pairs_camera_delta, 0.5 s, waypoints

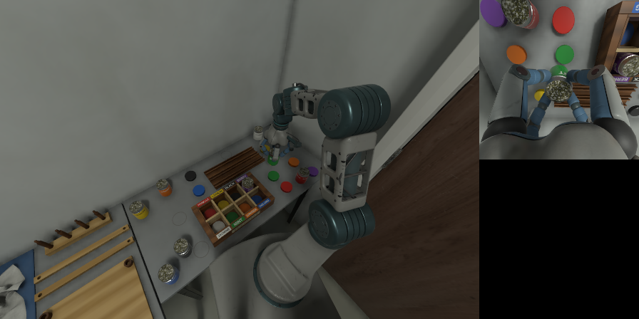R 156 -29 834, 0 63 78, -99 -11 9, 45, tips 0 -33 157, 32 0 157, 0 32 157, -33 0 157. Base. Camera 756, 0 -64 -77

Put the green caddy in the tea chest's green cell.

position x=-118 y=+94 z=-131 rotation rx=-0.5 ry=-0.2 rz=+0.1 grip=-14 thumb thumb_x=+0 thumb_y=+15 thumb_z=-6 index index_x=-24 index_y=+0 index_z=-10 middle middle_x=+0 middle_y=-25 middle_z=-11 ring ring_x=+24 ring_y=+0 ring_z=-10 | base forward=+0 left=+0 turn_left=+0.0
